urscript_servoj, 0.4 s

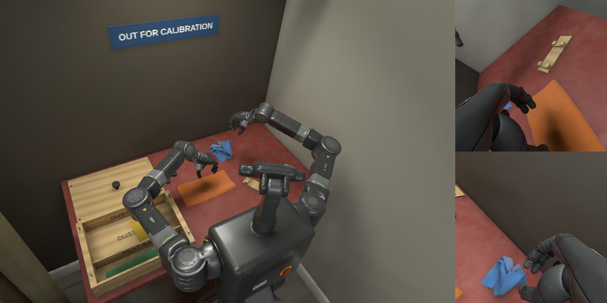R joints 93 57 -78 93 74 -62 24, 582 -282 1102, 13 3 -99, 96 25 13, 22, tips 15 28 124, 23 65 125, 6 65 125, -10 40 66, -21 39 59. L joints 80 12 -79 72 97 -62 -34, 501 -84 967, 0 -2 -100, -3 100 -2, 58, tips 15 -10 124, 24 -83 126, 6 -83 125, -10 -41 66, -21 -39 60. Torso joints 321. Base. Camera -318 369 2026, 59 -41 -69, -49 -87 9
servoj([1.6249, 0.9937, -1.3620, 1.6317, 1.2937, -1.0843, 0.4250]) # right
rq_move(195) # right
set_thumb([0.015, 0.028, 0.124]) # right
set_index([0.023, 0.065, 0.125]) # right
set_middle([0.006, 0.065, 0.125]) # right
set_ring([-0.010, 0.040, 0.066]) # right
set_little([-0.021, 0.039, 0.059]) # right
servoj([1.3923, 0.2156, -1.3759, 1.2615, 1.6958, -1.0782, -0.5986]) # left
rq_move(101) # left
set_thumb([0.015, -0.010, 0.124]) # left
set_index([0.024, -0.083, 0.126]) # left
set_middle([0.006, -0.083, 0.125]) # left
set_ring([-0.010, -0.041, 0.066]) # left
set_little([-0.021, -0.039, 0.060]) # left
set_torso([0.321])
set_base([0.000, 0.000, 0.0000])

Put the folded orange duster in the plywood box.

servoj([1.6251, 0.9934, -1.3618, 1.6299, 1.2952, -1.0855, 0.4226]) # right
rq_move(196) # right
set_thumb([0.015, 0.027, 0.124]) # right
set_index([0.023, 0.066, 0.125]) # right
set_ring([-0.010, 0.041, 0.066]) # right
servoj([1.3776, 0.2128, -1.3780, 1.2558, 1.6899, -1.0688, -0.6061]) # left
set_index([0.024, -0.083, 0.125]) # left
set_little([-0.021, -0.039, 0.059]) # left
